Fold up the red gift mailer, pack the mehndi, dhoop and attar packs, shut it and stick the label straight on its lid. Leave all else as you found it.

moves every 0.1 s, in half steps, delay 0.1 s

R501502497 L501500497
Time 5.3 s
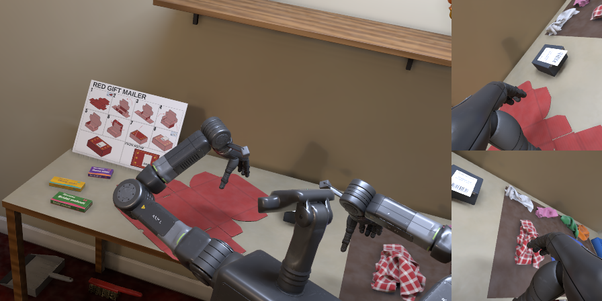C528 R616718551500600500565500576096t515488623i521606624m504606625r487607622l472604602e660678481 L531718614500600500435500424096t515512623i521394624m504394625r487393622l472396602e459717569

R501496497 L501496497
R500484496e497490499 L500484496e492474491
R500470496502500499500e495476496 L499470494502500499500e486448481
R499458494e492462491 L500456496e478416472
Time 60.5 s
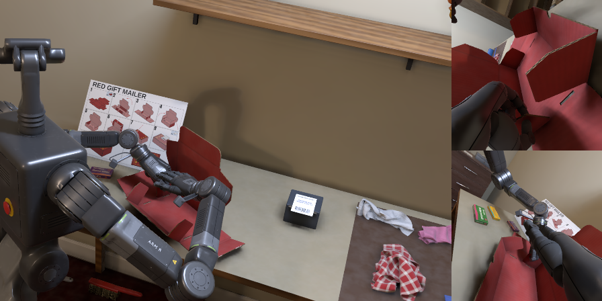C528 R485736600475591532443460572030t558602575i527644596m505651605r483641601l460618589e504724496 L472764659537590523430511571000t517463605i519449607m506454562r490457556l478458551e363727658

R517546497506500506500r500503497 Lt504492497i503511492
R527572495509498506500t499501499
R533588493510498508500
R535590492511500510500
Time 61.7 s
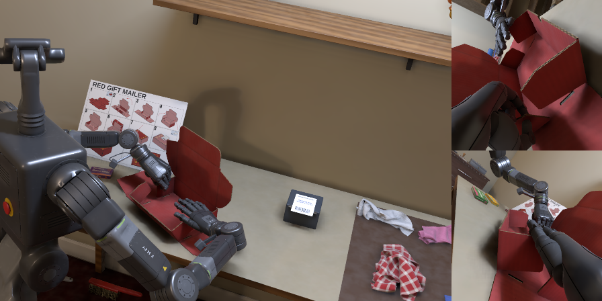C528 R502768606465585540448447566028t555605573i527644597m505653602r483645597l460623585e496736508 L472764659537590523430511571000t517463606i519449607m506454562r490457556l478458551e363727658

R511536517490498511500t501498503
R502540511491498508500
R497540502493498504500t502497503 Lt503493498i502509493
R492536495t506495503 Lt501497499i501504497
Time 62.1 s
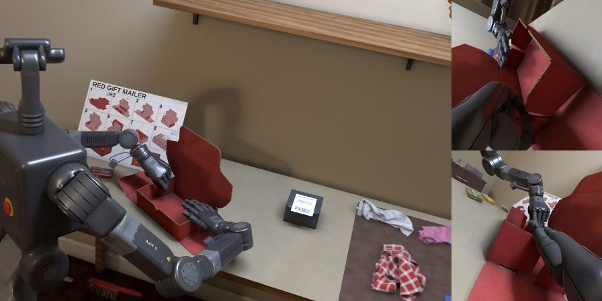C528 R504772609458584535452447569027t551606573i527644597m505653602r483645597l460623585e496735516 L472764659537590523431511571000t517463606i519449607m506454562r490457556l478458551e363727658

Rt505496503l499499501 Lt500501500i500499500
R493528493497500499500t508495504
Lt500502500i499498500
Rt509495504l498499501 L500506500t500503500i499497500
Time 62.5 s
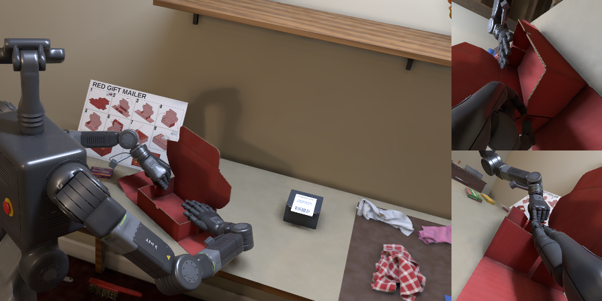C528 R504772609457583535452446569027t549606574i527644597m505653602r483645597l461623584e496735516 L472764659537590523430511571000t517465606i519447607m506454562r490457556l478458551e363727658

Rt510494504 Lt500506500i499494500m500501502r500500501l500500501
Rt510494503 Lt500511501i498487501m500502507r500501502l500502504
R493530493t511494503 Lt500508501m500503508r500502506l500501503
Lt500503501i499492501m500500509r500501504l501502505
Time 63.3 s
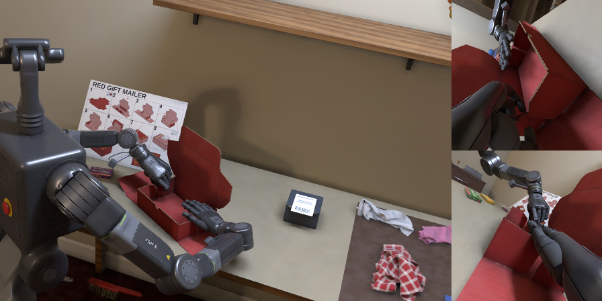C528 R504772610457583535452446569029t555604574i527644597m505653602r483645597l460623585e496735516 L471763658538590523431511571015t517474607i517433608m507457571r490459563l478460558e362727658

L504492507m499498511r500500502l501500501
L503468508m499498509r500500502l501500501
Rt509493504 L498440508498498504500m499499506
Rt508494504 L479424515490490511500m500500501r500501501l500501501
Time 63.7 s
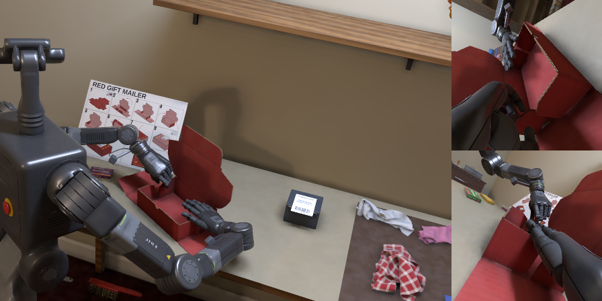C528 R504772610458583535452446569030t558603574i527644597m505653602r483645597l460623585e496735516 L471756659537590523430511571016t517474607i517432608m506455582r490459565l479460559e363724660

L457426529483480518500m500501497r500501501
Rt507494504l500498502 L438436541475470525500m500501496
L433446544472468527500m500501497
Rt507494503 L443460538474472523500m500501498
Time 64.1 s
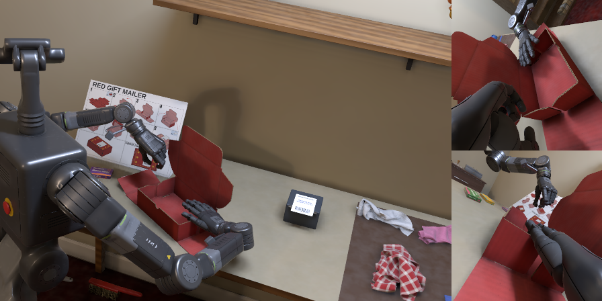C528 R504772610458583535452446569030t556603575i527644597m505653602r483645597l460622585e496735516 L459742666518597513417508555015t517474607i517433608m506457579r490460566l478461560e358715665

Rt507495503 L457472529481480519500m500501498
L476486515490488511500m500501498
Rt507495503 Lm500500498
Rt507495503l500499502
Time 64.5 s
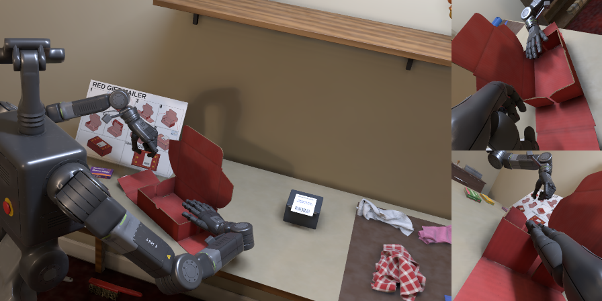C528 R504772610458583535452446569030t555604575i527644597m505653602r483645597l460623585e496735516 L452738670509599505411506545015t517474607i517433608m506457576r490460566l478461560e355712667

Lm500499499
Lm500499499
Rl500498502
hold
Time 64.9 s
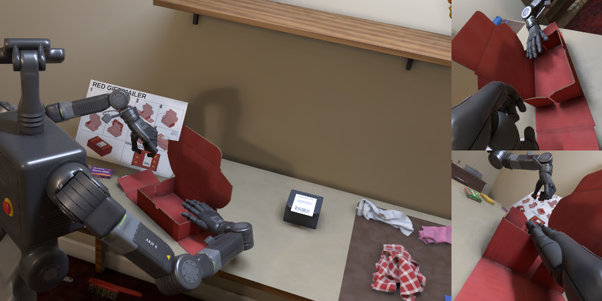C528 R504772610458583535452446569030t556604575i527644597m505653602r483645597l461624585e496735516 L452738670509599506411505545015t517474607i517433608m506456575r490460566l478461560e355712667

Rt507495502l499498502 L502502499
hold
L502502499
Rt507495503
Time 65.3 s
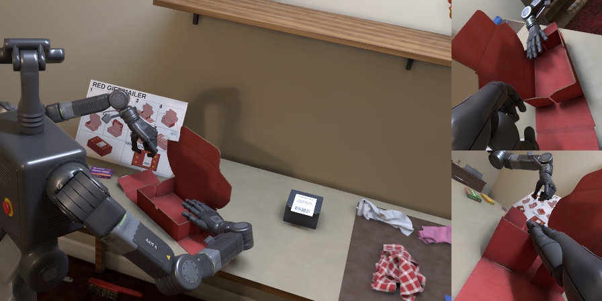C528 R504771610458584536451446569030t555604574i527644597m505653602r483645597l461622587e496735516 L452738670509599506411506545015t517474607i517433608m506456575r490460566l478461560e355712667

Rt508495503l498500499
Lt501500500i500499501
Rt508495503l498500499 Lt501505507i498492509
Rl499500498 Lt501518516i497479517
Rt506495503l499500498 Lt499530516i498472514
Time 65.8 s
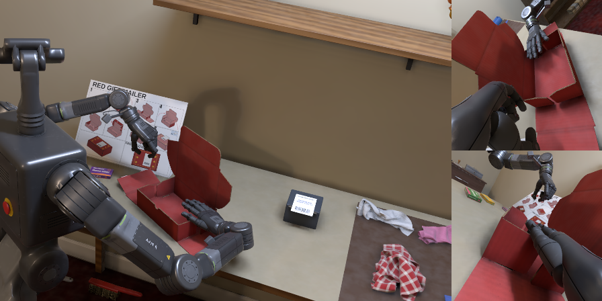C528 R504771610458584536451446569030t557603574i527644597m505653602r483645597l460622587e496735516 L452738670509599506411506545027t518481616i515422619m506456575r490460566l478461560e355712667

Rl499501497 Lt500529508i500474505
Rt506495503l498501496 Lt498519500i501484499
Rt508495503l498502496 Lt498509498
Rt509494503l498502495
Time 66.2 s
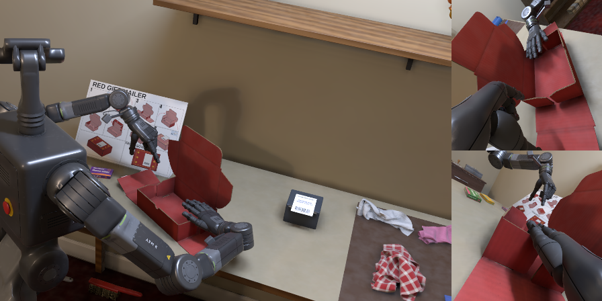C528 R505772610457584535452447570029t555604574i527644597m505653602r483645597l459624583e496735516 L453738670509599506411505545070t516511623i515395624m506456575r490460566l478461560e355712667

Rt508495504l500499499
Rl500499501
hold
Rt506495504l500499503
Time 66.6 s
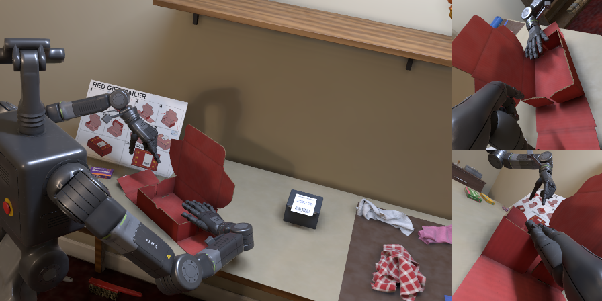C528 R504772610457583535452446570030t556604575i527644597m504653602r483645597l459626580e496735516 L453738670509599506411505545072t515512623i515394624m506456575r490460566l478461560e355712667

Rt506495503l501498504 L492506505498496501500t500490502i500505502
Rl501497504 L476516518492484503500i500510502
Rt506495503l501495505 L453528534484468505500t500492501i500511501
Rt505496501l500495505 L429540552479454508500t500495500i500505500e426486492
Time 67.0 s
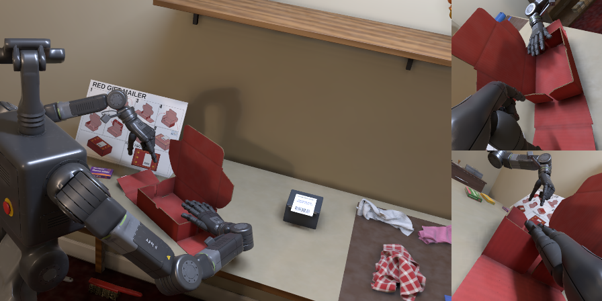C528 R504772610458584535452446569031t557603576i527644597m504653602r483645597l460624583e496735516 L447741673507600501406506534058t515503625i515405626m506456575r490460566l478461560e350712666

Rt506496501l499498503 L416546562476446510500i500504500
Rt507496501l499502498 L413550564473440510500t500496500i500503500
Rl499499502 L429564549472438508500t500491501i500510501m500500499r500500499l501500499
Rt506497502 L457584522471436502500t500499500i500501500r500500501l501500500
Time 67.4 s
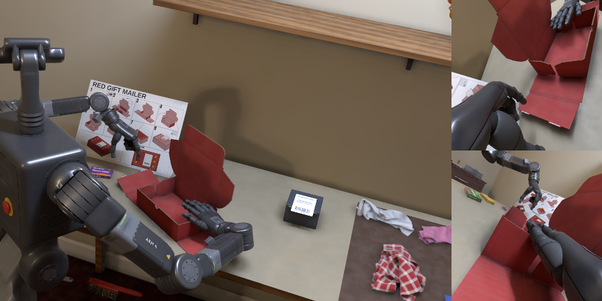C528 R504772610458584535452446569030t556603574i527644597m504653602r483645597l460624582e496735516 L430751685504599483400502491049t515497625i515410626m506456574r490460566l479461560e333708663

Rt505497503l500497505 L485594495469442496500t500491500i500508500r500500499l500500499
L508584479469454491500t501480499i501520499m500500497r500500497l500500498
Rt505496503l500497504 L522560472467468488500t500501499i500499499m500500501r500500501l500499500
L530532472465486486500m500500501r500500502l500500501
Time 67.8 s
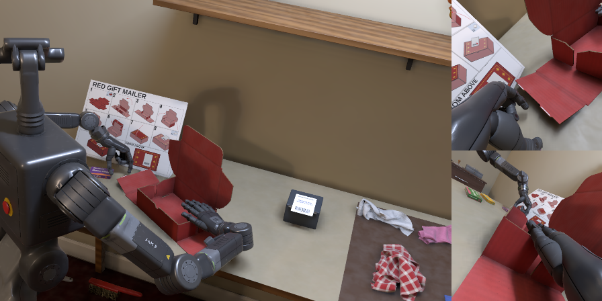C528 R504772610458584536451446569030t555604575i527644597m504653602r483645597l460623584e496735516 L431768680519590460410500456035t515488625i515419626m506456573r490460565l479461559e330714658

L530508476470498486500t499507500i499492500
L530498476476504489500t500502500i500498500
L531488474487512491500t500498500i501500500
Rl499498503 L529466482506524494500
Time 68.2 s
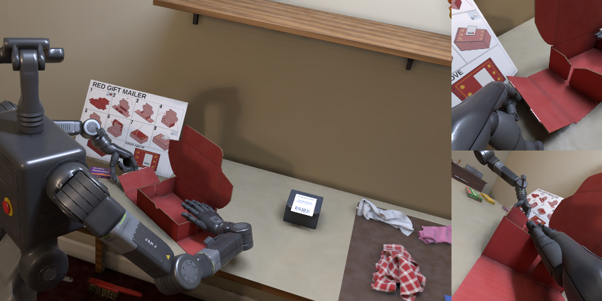C528 R504772610458584536451446569030t555604575i527644597m504653602r483645597l460623585e496735516 L436767676524582448409501459042t515492624i515415625m506456574r490460566l478461560e334720657

Rt506496502 L526448489522536491500t500497500i501502500
L526444486535546485500t500488500i501511500m500500499r500499498l501499499
L531450481541552479500t501479498i502520498m500500497r500500497l501500497
L536454478543552471500t502472495i503527495r500500497l501500497e524502508
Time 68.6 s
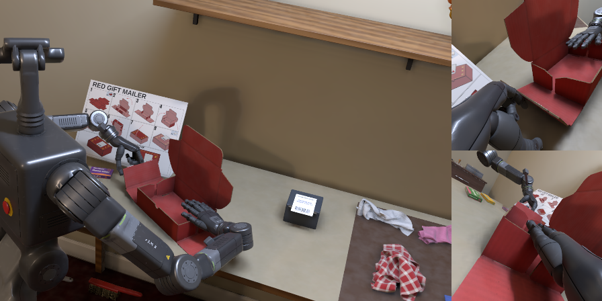C528 R504772610459584536451446569030t555604574i527644597m504653602r483645597l460624585e496735516 L441756673519590461402516490024t515480624i516427625m506456573r490460565l479461558e339719660

L541460472539552461500t502481496i502517496
L545470467529550456500t500500499i500499500m500500501r500500501l500500501
L549480465519550451500t499519503i498481504m500500502r500500502
L554492462509548450500t498524504i497476504m500500502r500500502l500500502
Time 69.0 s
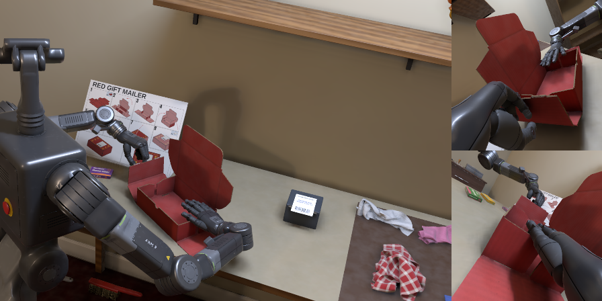C528 R504772610459584536451446569030t556604574i527644597m504653602r483645597l460623585e496735516 L452748666538587470420548536017t516476623i517432624m506456573r490460565l479461558e346724658

L557502460502546454500i498479502m500500502r500500502l500500502
L557514460496542463500i498485500
Rt505496503 L556522461494536475500t500499500i499494500
Rl499497502 L548526463499526494500t500499500i499496500
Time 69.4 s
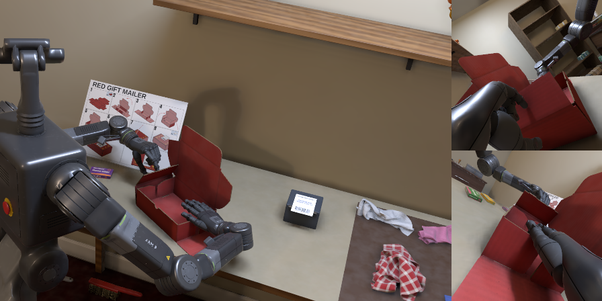C528 R504772610459584536451446569030t556604574i527644597m504653602r483645597l460623585e496735516 L464750657547576455446565553035t515486625i514416625m506456574r490460566l479461560e364732654

Rl499497502 L538528469507516507500t500498500i500504500
Rt504497502l499497502 L527532476515508517500t500499500i501505500
Rl499498501 L518532484517502515500t500498500i501505500
Rt503498502l499499499 L512530493512502511500t500496499i501504500
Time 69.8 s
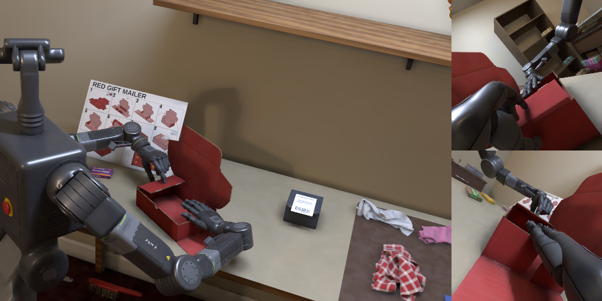C528 R504772610459584536451446568030t555604575i527644597m504653602r483645597l461622587e496735516 L469755653539583459444556561032t515485625i515420625m506456574r490460566l479461560e372731654

Rt503498502l498500498 L506526499506504506500t501492499i501506500m500500498r500499498l500500498
Rt504497502l498501497 L504526500t501492499i501507500m500500497
Rl498501496 L502524499501500502500t500494500i500507500r500500497l500499498
Rl498502496 Lm500500498r500500498l500499498
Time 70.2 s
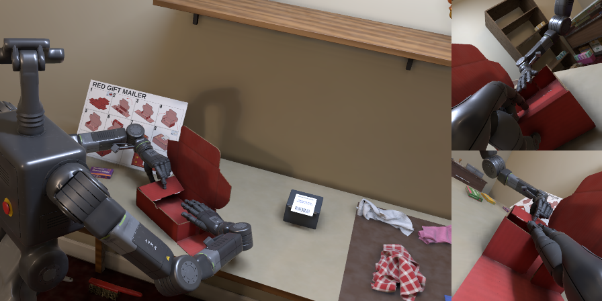C528 R504772609459584536451446569028t552605574i527644597m504653602r483645597l460624584e496735516 L469758653536585461444553563025t515480624i515423625m506456571r490459564l478461558e374731654

Rl498502496 L503512498m500500498r500500498
Rt508495502l499500497 L503510498m500500497r500499498l501500498
Rl500499499 Lm500500497r500500497l501500498
Rl500498501 Lt500498500i501503500m500500497r500500497l500499498
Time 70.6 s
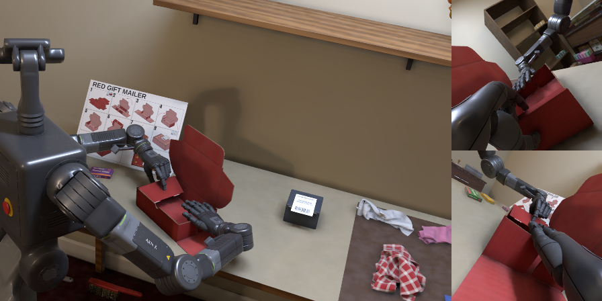C528 R504772610457584535452446570029t551605574i527644597m504653602r483645597l459625579e496735516 L469759653535585461443553563025t515479624i515424625m506456568r490459561l479460555e374731654

Rt509495503l500499502 Lt499500500i500502500r500499498
Rl500498503 Li500501499m501500500r500499500
Rl501498504 L504504495509498506500t499500500i500501500m500500501r500500501
Rt506496503l501498504 L504494491528496525500t500499500e493470526
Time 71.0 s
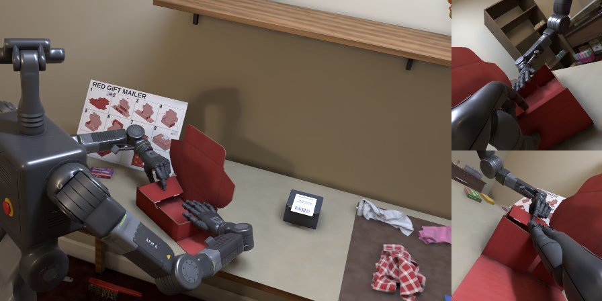C528 R504772610457583535452446570029t553604574i527644597m504653602r483645597l459625580e496735516 L469759653534586463442550564027t515481624i515423625m506456567r490459560l478459554e374730654

Rt505496503l501498504 L505494490542496540500t501493499i501507499m500500506r500501505l501502505
Rl500498504 L505504492545498542500i500507499m500500505r500501504l501502504
Rt504497503l500498504 L504520495544500541500t501493499i500507499m500500503
Rl500497504 L504528495544502541500
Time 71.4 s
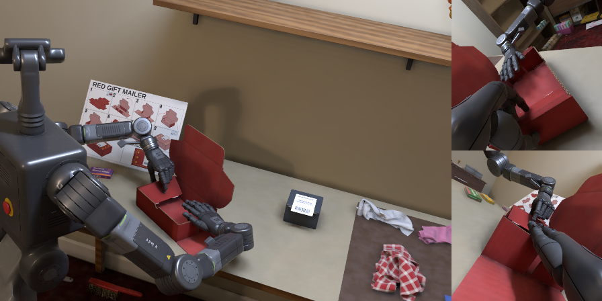C528 R504772610458584535452446569029t553604575i527644597m504653602r483645597l460625582e496735516 L469761653503600497432505573019t515476623i515429624m506456572r491460564l479461558e377721660

Rt504497503l499498503 L504532495539502537500t500495500i500504500m500500499r499500499l500499499
Rt502498503l499497504 L505534497531502528500t500495500i500504500
L504530500521500518500t500493499i500505500m500500499
Rt502498502l500496505 L502524499511500510500t501491498i501506499m500500499r500499499l500500499
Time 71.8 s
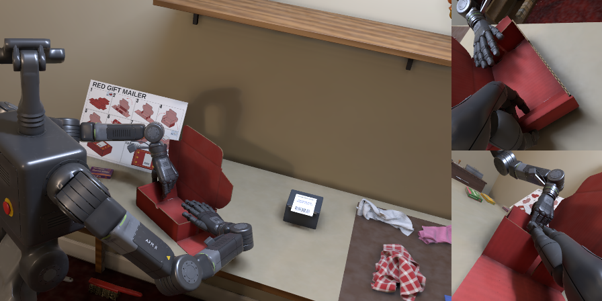C528 R504772609458584536451446569029t552605575i527644597m504653602r483645597l460624584e496735516 L469766653486598516434479572015t515474624i515432625m506457571r490460563l479460557e386718660

Rl500496505 L500518500t501490498i501507499m500500499r500499499
Rt504497502 L501516502501500502500t501488498i501507499m500500499
Rt504498502 L500514504t501487497i501508499r500500499
L499512506t501485496
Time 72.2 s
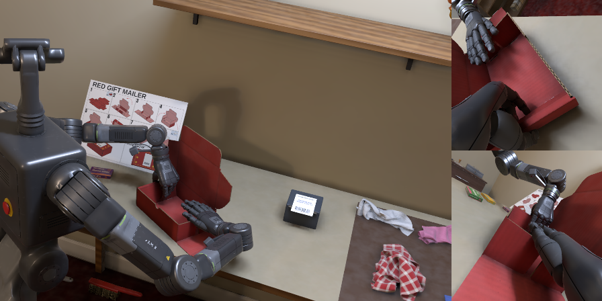C528 R504772609459584536451446568028t550605575i527644597m504653602r483645597l460623586e496735516 L469766653484597519435476572014t516474624i516434624m506457570r490459562l478460556e387717659

Rt506497501 L496510505t501484496i501509498m500500499r500500499l500500499
Rt503497502 L496508505t500483496i501511498
Rt505497501l499498502 L497508507i501512497
Rt509496501 L499506506501500502500t501483495i502513496r500500499
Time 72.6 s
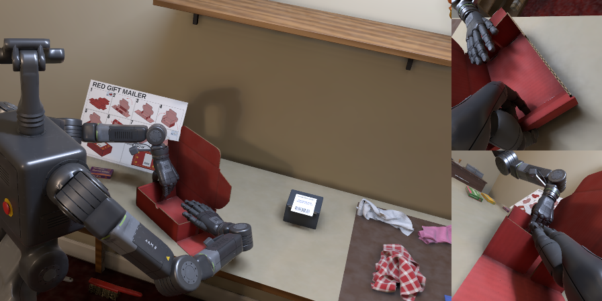C528 R504772609459584536451446568028t548606575i527644597m504653602r483645597l461622586e496735516 L469766653484597518435476572012t516472624i516434625m506457569r490459561l478460555e387717660

L499506506502500503500t501482495i502515496m500499499
L497506507t501481494i502516495
Rt508496502
Rl498498502 L495506508t501480493i502518494r500499499l501499499
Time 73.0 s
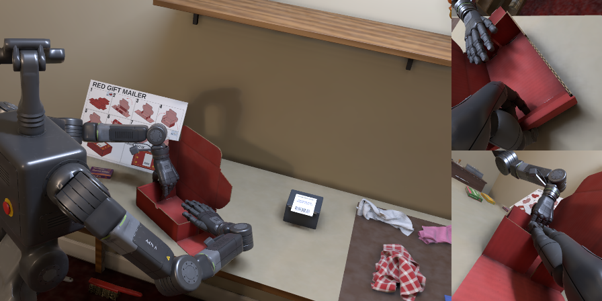C528 R504772609459584536451446569028t551605574i527644597m504653602r483645597l461622586e496735516 L469766653483597519435475572012t516471624i516434624m506456568r490459561l478460555e387717660

Rt507496502
Rt506496502 Lt501479493i503520494m500500499
Rl499498502 Lt502476492i504522493r500500499
Rt506497503 Lt502475491i504523492l500500499
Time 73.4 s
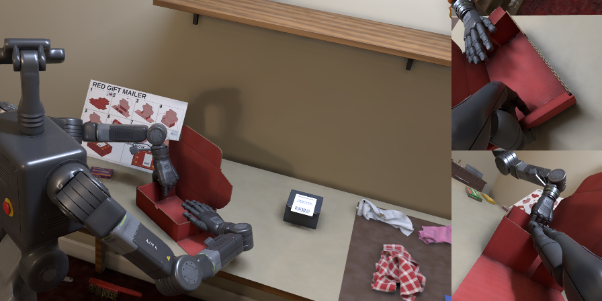C528 R504772609458584536451446569028t550605574i527644597m504653602r483645597l460622585e496735516 L468766654483597519435474572009t516469623i516436624m506456567r490458560l479459554e387717660

Lt502473490i503523492m500500499
Rt503497503 Lt502473489i503522491
Rt502497502 Lt503471488i504522491r500501500
Rt503497502l500499502 Lt503470487
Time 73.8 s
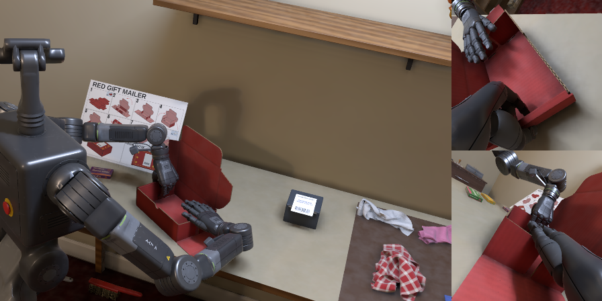C528 R504772609458584536451446569028t550605574i527644597m504653602r483645597l460622585e496735516 L468766654482596520436473572004t516467623i517442623m506456566r490457558l478459553e387717660

Rt504497502 Lm500500499r500501500
Rt504498502 Lt503469485i502518491l500500499
Rt503498502l500496504 Lt503468484r500501499
Rt502499502l500495505 L501502502t504467484i502516492
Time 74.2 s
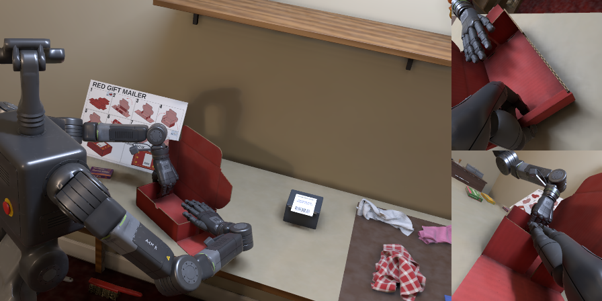C528 R504772610459584536451446568028t549605575i527644597m504653602r483645597l460624585e496735516 L468766654482596521436472572000t516466623i517447622m506455565r490456558l478459553e387717660

Rl499497503 L501498502494498494500t504467483m500500499
Rl499499501 Lt504466482i503517491
Rt504497501 L501496502t505464481i504518490
Rt504497501 L501498502498498497500i503519490r500501499l500499499
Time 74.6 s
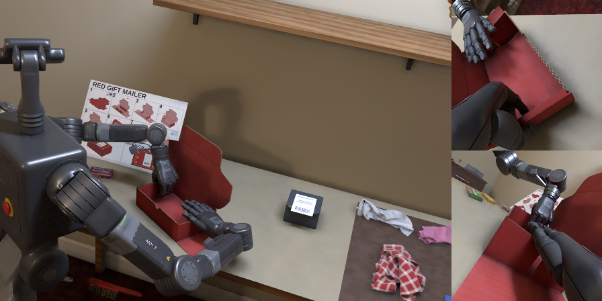C528 R504772609459584536451446568028t549606574i527644597m504653602r483645597l460623585e496735516 L468766654483596520436474572000t516466623i518447622m506455565r490456559l478459553e387717660

L501500502499498498500t505463479i503520489m500500499
Rt504498502 L501502502t506462479
Lt506462478i504522488m500500498
Rt503498502 Lt506461477i504522487
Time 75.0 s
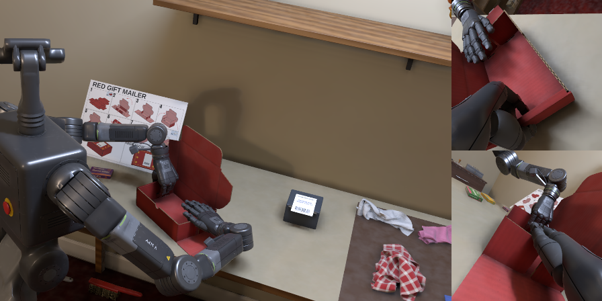C528 R504772609459584536451446569028t548606574i527644597m504653602r483645597l460623585e496735516 L468766654482596521436473572000t516465623i517447622m506454565r490455558l478458552e387717660

Lt506460477i504523487r500501499
Lt505462480i504521489
Rt503498502 L501504502t502482493i502510495r500501500
L501510502t500501500i499500500m500501500r500500501
L501514502500498500500i499499500m500500501
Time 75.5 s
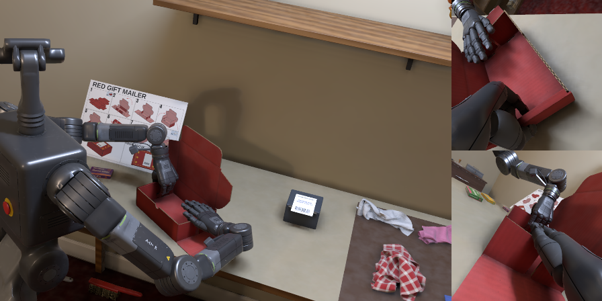C528 R504772609459584536451446569027t547606574i527644597m504653602r483645597l460623585e496735516 L468766654483596520436474572002t516467623i517447622m506454564r490455559l478458552e387717660

Rt503498502l499498503 L499516503501498502500t500501500i500498500m500500501
L499518503502500503500t500501499i500498500
L500516500502500503500i500498500m500500499r500500499
Rl499497503
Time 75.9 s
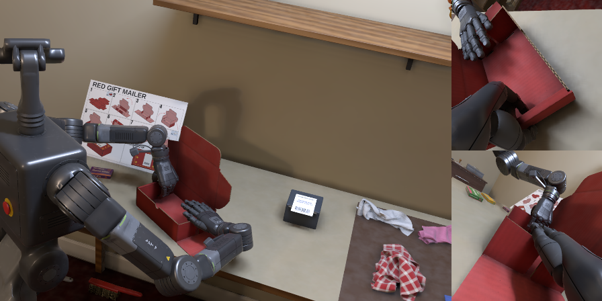C528 R504772609459584536451446568028t546606574i527644597m504653602r483645597l460624584e496735516 L468769654481596522436471571005t516469622i517444622m507454565r490455559l478458552e388717659

Rt503499502l500497504 L502504499i500499500
L502496499t500501501i499494502m500501503r500502502l500501502
Rl499498502 L501488497t500498501i499496502m500502510r501505507l501502507
Rt501498501l499497503 L502488499t500491499i500504500m500502506r500504504l501502505
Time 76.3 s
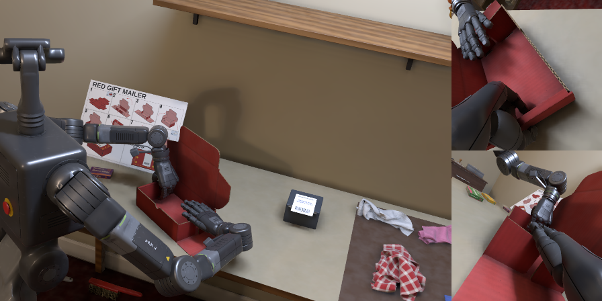C528 R504772609459584537450446568028t549606575i527644597m504653602r483645597l460624584e496736515 L468767654481596522436471571007t516469623i516439624m507456568r490457561l478460554e388717659

Rt504497501l499496504 Lt499503501i499495501r500502502
Rt503498501 Lt499505501m500500502r500500502l500500502
Rt505498502l499498501 L503502501t499506501i499493502r500500503
Lt500502501r500500503
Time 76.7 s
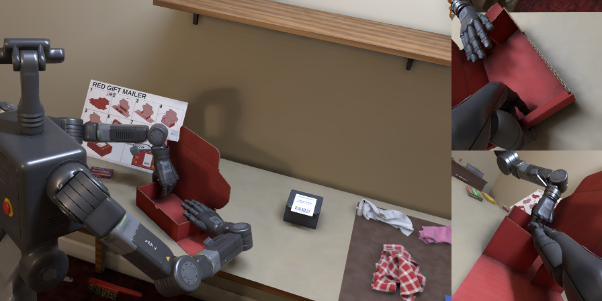C528 R504772609460584537450446568028t549606575i527644597m504653602r483645597l461621588e496735515 L468766654481596522436471571012t515472624i515435625m507457573r490459565l478461558e388717660

Rt504498501l498499500 Lm500500502r500501501l501500501
Rt504497501l498499499 Lt500499500
Rt506497501l498500498 L502494499
Rt506497501l498501497 L502480499
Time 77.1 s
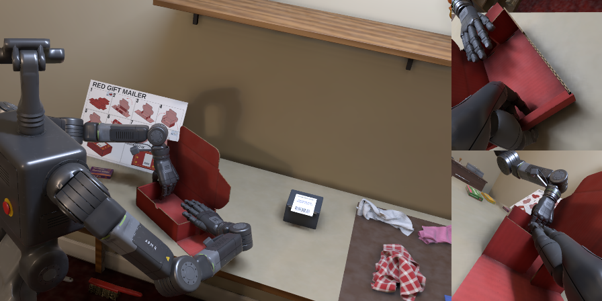C528 R504772610460584537450446568028t549606574i527644597m504653602r483645597l461621588e496735515 L468766654481596522436471571012t515472625i515434626m507457575r490460567l479461559e388716660

Rt505498501l498502496 L503468501499500498500
Rl498502495 L501464502495500496500
Rt504498502l498502495 L498466504483500485500
Rl498502496 L494474506469500472500t500498500i500502500
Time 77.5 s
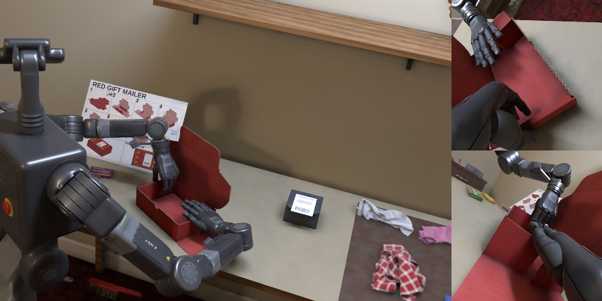C528 R504772609459584537451446568028t549606574i527644597m504653602r483645597l460624584e496735515 L468758654486598517435478573012t515472625i515434626m507457575r490460566l479461559e386715661

Rl498502495 L492488510455500462500t500495500i500506500
Rl498502495 L491500513449500456500t500495500i500506500
Rt504497502l498501496 L493510511462500465500t500494500i501507500e456532490
Rt505497502l498501495 L497516507480500479500t500500499i501507500
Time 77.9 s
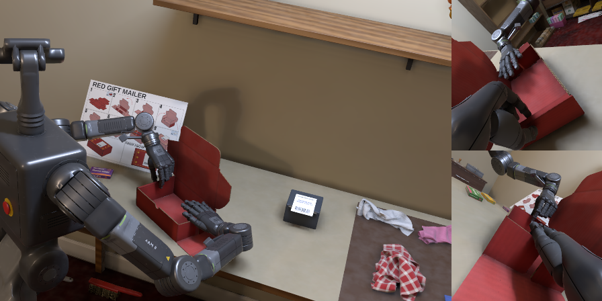C528 R504772609459584536451446569027t548606574i527644597m504653602r483645597l459628579e496735515 L467757655515598484435521573003t515467625i516441626m507457575r490460566l479461559e375722660

Rl498501496 L499518503t500501500i501507500
Rt506497503l498501496 L500522500498500501500i501507499
Rl500498502 L500518500502500503500t501491498i502509496m500500499r500500499
Rt503496504l501494507 L500516500t502479493i503520491m500500497r500500497l500500498
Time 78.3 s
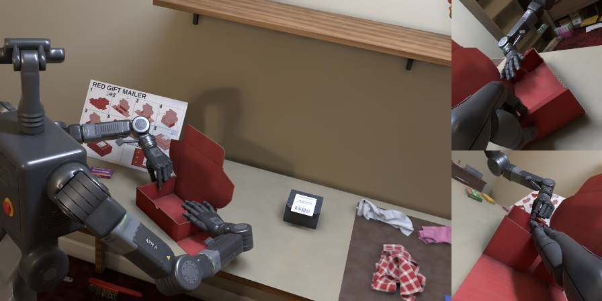C528 R504773609458584535452446569027t551606573i527644597m504653602r483645597l457629574e496735516 L468759655516597483435523572001t515467624i517446626m507457574r490460566l479461559e374723659

Rt505495504l501496506 L500518500t503470487i505528484m500500497
Rt507495503l501498505 L499522498502500503500t503471487i503529484m500500497r500500497l501500497
Rt508495503l501499504 L500528496504500507500m500500497r500500497
Rt508496503l501498504 L501534494507500507500t503475489i503527485l500500498
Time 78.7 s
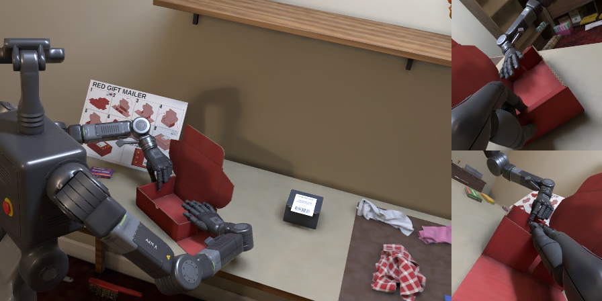C528 R504772609458584535452446569028t548605575i527644597m504653602r483645597l459626580e496735516 L468760655515598485435521573000t515464623i517447625m507456570r490460563l479461556e375723659

Rt507496503l501496505 L502542496507500507500t502488496i502513495m500501500r500499500l500499500
Rl500497504 L501548497504500507500t501500500i501500500m500500502r500500502l500500501
Rt506496502l500496505 L501550497503500508500t501501500i501498500
Rt507497502 L499548498503500508500t501500500i500497500m500500503
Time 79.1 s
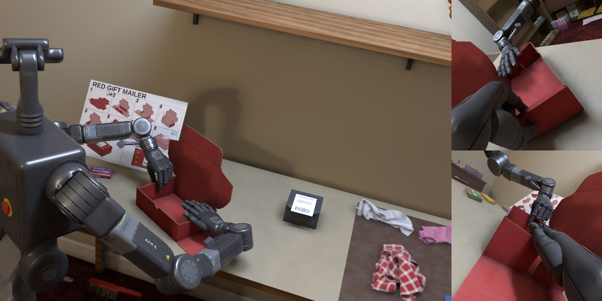C528 R504772609458584535452446569028t548605575i527644597m504653602r483645597l460624583e496735516 L468761655513599489434517573003t515468624i518446625m507455564r490460563l479460557e376723659

Rt507497502l500497504 L497546499503500508500t500500499i500497500m500500504
Rt507497501l500497504 L497546499i500497500
Rl500498502 Lm500501507
Rl499498502 Lt500498500m500501508
